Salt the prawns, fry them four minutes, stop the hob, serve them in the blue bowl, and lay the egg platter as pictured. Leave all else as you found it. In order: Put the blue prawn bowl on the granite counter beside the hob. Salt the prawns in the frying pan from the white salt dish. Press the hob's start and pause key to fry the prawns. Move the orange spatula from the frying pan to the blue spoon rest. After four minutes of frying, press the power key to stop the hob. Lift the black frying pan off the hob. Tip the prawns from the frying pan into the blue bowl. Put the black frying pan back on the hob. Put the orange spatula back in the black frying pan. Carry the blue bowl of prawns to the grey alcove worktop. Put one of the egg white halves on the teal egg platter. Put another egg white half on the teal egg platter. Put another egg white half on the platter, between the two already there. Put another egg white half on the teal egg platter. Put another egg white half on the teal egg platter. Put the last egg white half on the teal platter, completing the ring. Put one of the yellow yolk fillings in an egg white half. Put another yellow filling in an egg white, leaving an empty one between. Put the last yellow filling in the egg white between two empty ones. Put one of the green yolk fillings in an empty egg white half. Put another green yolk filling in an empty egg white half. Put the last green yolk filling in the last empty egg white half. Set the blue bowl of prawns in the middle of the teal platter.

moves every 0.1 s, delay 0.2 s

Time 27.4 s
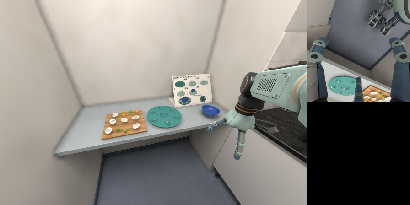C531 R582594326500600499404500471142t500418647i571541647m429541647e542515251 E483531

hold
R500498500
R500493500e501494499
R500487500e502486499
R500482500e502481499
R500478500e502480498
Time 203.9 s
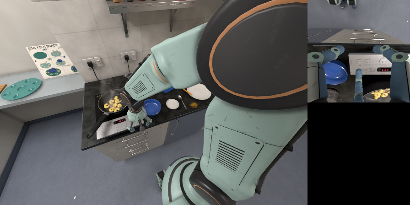C551 R479635317500600500401500515075t500454646i539522647m460523647e526512277 E480552

hold
hold
hold
hold
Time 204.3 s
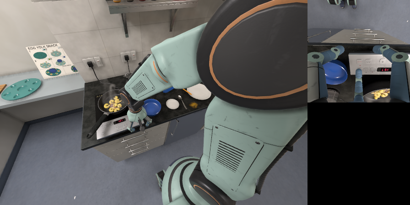C551 R479635317500600500401500515075t500454646i539522647m460523647e526512277 E480552

hold
hold
hold
hold
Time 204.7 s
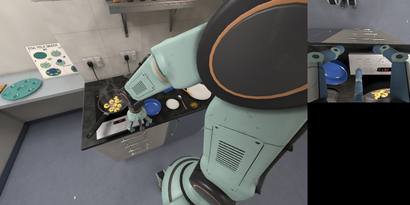C551 R479635317500600500401500515075t500454646i539522647m460523647e526512277 E480552

hold
hold
hold
hold
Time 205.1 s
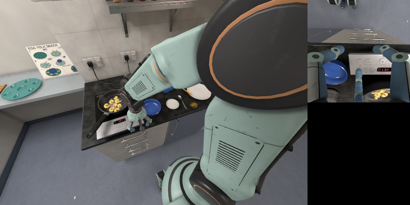C551 R479635317500600500401500515075t500454646i539522647m460523647e526512277 E480552

hold
hold
hold
hold
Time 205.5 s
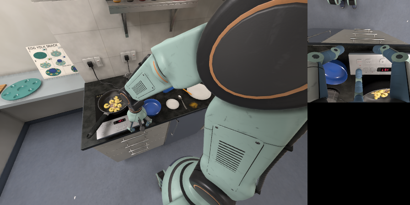C551 R479635317500600500401500515075t500454646i539522647m460523647e526512277 E480552

hold
hold
hold
hold
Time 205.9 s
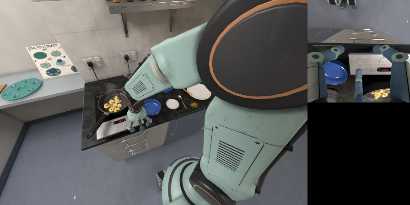C551 R479635317500600500401500515075t500454646i539522647m460523647e526512277 E480552

hold
hold
hold
hold
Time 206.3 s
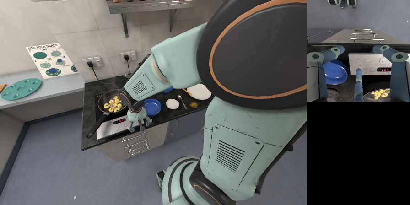C551 R479635317500600500401500515075t500454646i539522647m460523647e526512277 E480552

hold
hold
hold
hold
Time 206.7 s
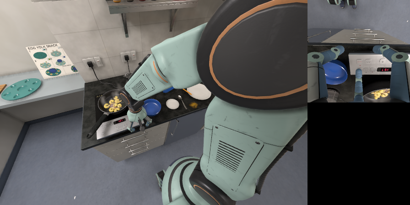C551 R479635317500600500401500515075t500454646i539522647m460523647e526512277 E480552

hold
hold
hold
hold
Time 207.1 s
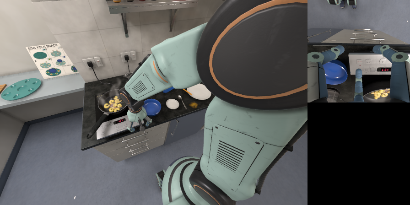C551 R479635317500600500401500515075t500454646i539522647m460523647e526512277 E480552

hold
hold
hold
hold
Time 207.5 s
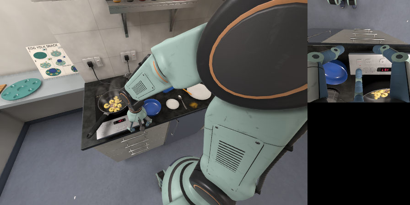C551 R479635317500600500401500515075t500454646i539522647m460523647e526512277 E480552

hold
hold
hold
hold
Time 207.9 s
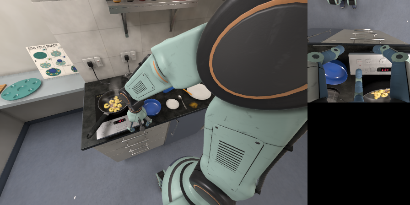C551 R479635317500600500401500515075t500454646i539522647m460523647e526512277 E480552

hold
hold
hold
hold
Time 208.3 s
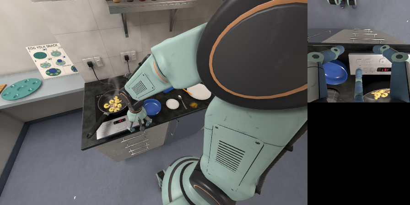C551 R479635317500600500401500515075t500454646i539522647m460523647e526512277 E480552

hold
hold
hold
hold
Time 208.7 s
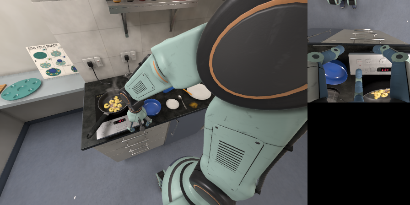C551 R479635317500600500401500515075t500454646i539522647m460523647e526512277 E480552

hold
hold
hold
hold
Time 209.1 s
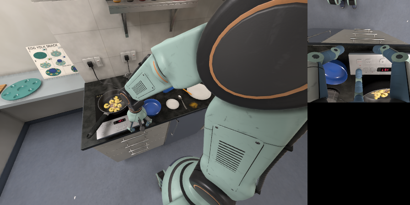C551 R479635317500600500401500515075t500454646i539522647m460523647e526512277 E480552

hold
hold
hold
hold
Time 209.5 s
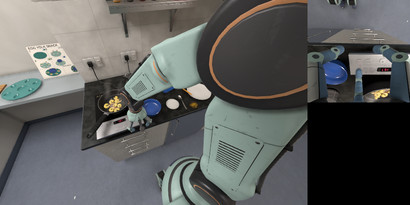C551 R479635317500600500401500515075t500454646i539522647m460523647e526512277 E480552

hold
hold
hold
hold
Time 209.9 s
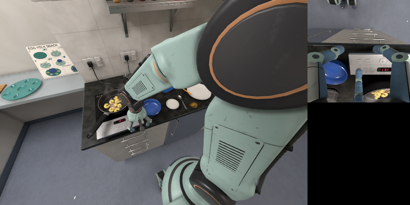C551 R479635317500600500401500515075t500454646i539522647m460523647e526512277 E480552

hold
hold
hold
hold
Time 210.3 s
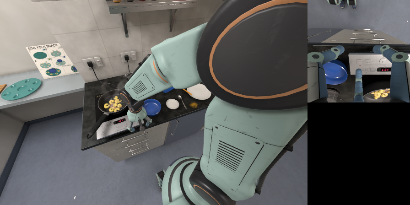C551 R479635317500600500401500515075t500454646i539522647m460523647e526512277 E480552

hold
hold
hold
hold
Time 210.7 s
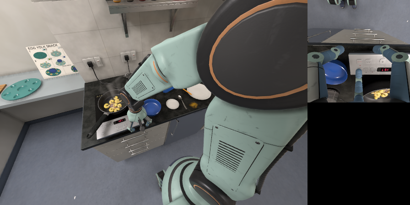C551 R479635317500600500401500515075t500454646i539522647m460523647e526512277 E480552

hold
hold
hold
hold
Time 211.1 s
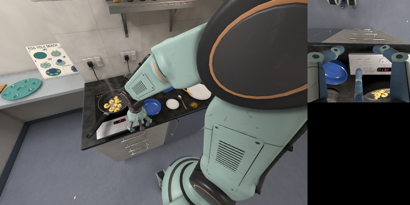C551 R479635317500600500401500515075t500454646i539522647m460523647e526512277 E480552

hold
hold
hold
hold
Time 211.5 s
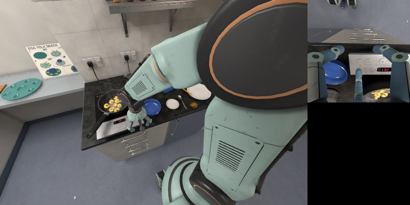C551 R479635317500600500401500515075t500454646i539522647m460523647e526512277 E480552

hold
hold
hold
hold
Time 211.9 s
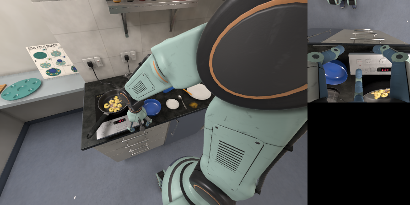C551 R479635317500600500401500515075t500454646i539522647m460523647e526512277 E480552

hold
hold
hold
hold
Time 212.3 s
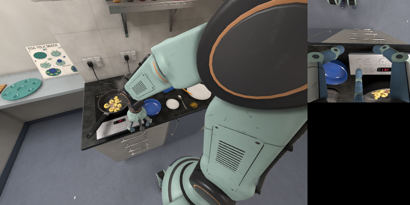C551 R479635317500600500401500515075t500454646i539522647m460523647e526512277 E480552

hold
hold
hold
hold
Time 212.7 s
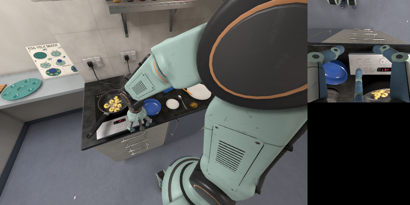C551 R479635317500600500401500515075t500454646i539522647m460523647e526512277 E480552

hold
hold
hold
hold
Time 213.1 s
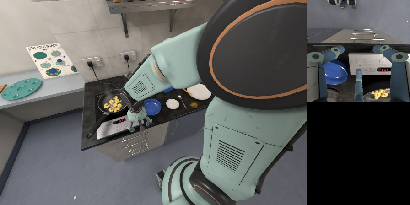C551 R479635317500600500401500515075t500454646i539522647m460523647e526512277 E480552

hold
hold
hold
hold
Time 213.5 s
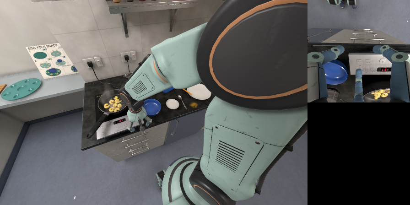C551 R479635317500600500401500515075t500454646i539522647m460523647e526512277 E480552

hold
hold
hold
hold
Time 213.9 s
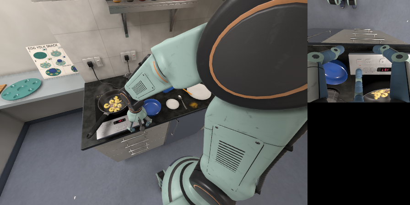C551 R479635317500600500401500515075t500454646i539522647m460523647e526512277 E480552

hold
hold
hold
hold
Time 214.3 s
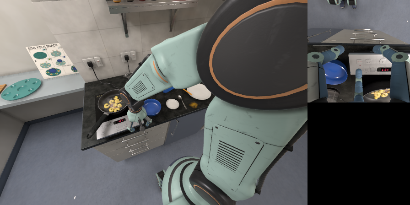C551 R479635317500600500401500515075t500454646i539522647m460523647e526512277 E480552

hold
hold
hold
hold
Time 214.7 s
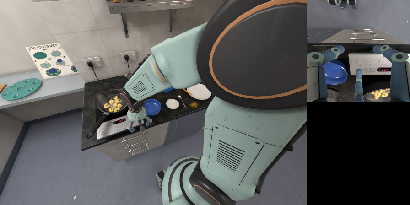C551 R479635317500600500401500515075t500454646i539522647m460523647e526512277 E480552

hold
hold
hold
hold
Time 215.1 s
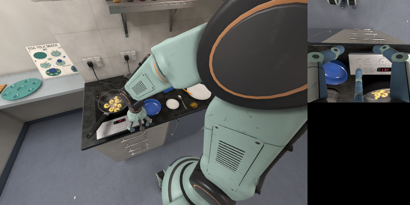C551 R479635317500600500401500515075t500454646i539522647m460523647e526512277 E480552

hold
hold
hold
hold
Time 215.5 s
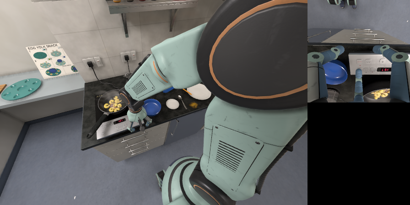C551 R479635317500600500401500515075t500454646i539522647m460523647e526512277 E480552

hold
hold
hold
hold
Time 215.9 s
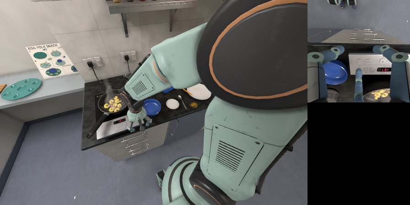C551 R479635317500600500401500515075t500454646i539522647m460523647e526512277 E480552

hold
hold
hold
hold
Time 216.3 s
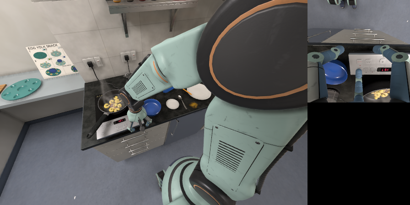C551 R479635317500600500401500515075t500454646i539522647m460523647e526512277 E480552

hold
hold
hold
hold
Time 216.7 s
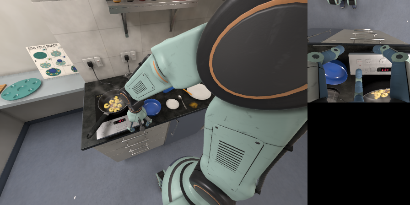C551 R479635317500600500401500515075t500454646i539522647m460523647e526512277 E480552

hold
hold
hold
hold
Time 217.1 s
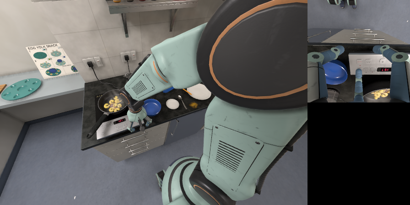C551 R479635317500600500401500515075t500454646i539522647m460523647e526512277 E480552

hold
hold
hold
hold
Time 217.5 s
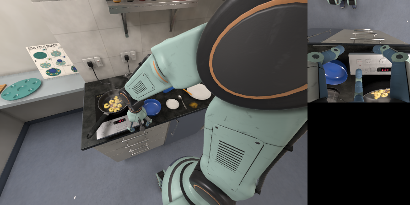C551 R479635317500600500401500515075t500454646i539522647m460523647e526512277 E480552

hold
hold
hold
hold
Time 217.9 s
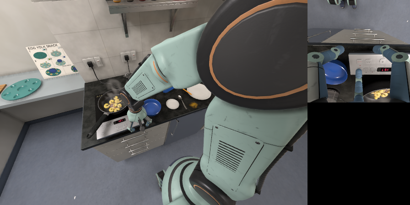C551 R479635317500600500401500515075t500454646i539522647m460523647e526512277 E480552

hold
hold
hold
hold
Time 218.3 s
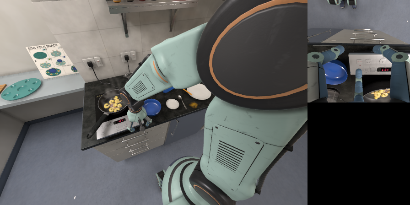C551 R479635317500600500401500515075t500454646i539522647m460523647e526512277 E480552

hold
hold
hold
hold
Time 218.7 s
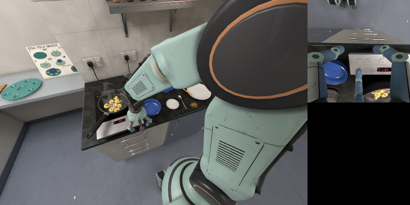C551 R479635317500600500401500515075t500454646i539522647m460523647e526512277 E480552

hold
hold
hold
hold
